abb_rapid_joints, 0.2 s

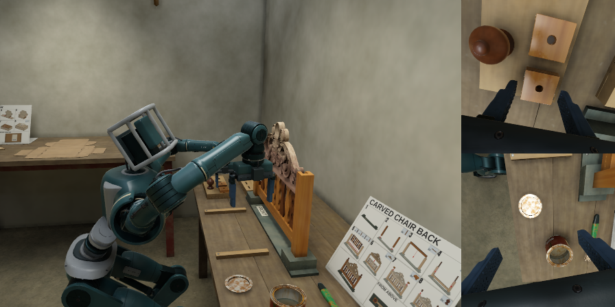R joints 155 51 -126 80 -57 115 -76, 400 -369 1004, 0 0 -100, 99 17 0, 110. L joints 121 68 -115 97 -78 93 -63, 444 390 767, 0 0 -100, 100 -1 0, 60. Torso joints 118. Base. Camera 151 -1310 1419, 18 95 -27, 98 -18 2
T_ROB_R: MoveAbsJ [155.0,51.2,-125.6,79.8,-56.6,115.0,-76.2], vmax, fine, tool0;
T_ROB_R: g_MoveTo 109.9;
T_ROB_L: MoveAbsJ [121.3,67.9,-114.7,97.4,-78.3,92.9,-63.3], vmax, fine, tool0;
T_ROB_L: g_MoveTo 60.0;
Set_torso [117.7];
Set_base [0.0,0.0,0.0];

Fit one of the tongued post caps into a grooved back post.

T_ROB_L: MoveAbsJ [120.0,68.3,-115.0,97.7,-79.1,91.5,-63.3], vmax, fine, tool0;
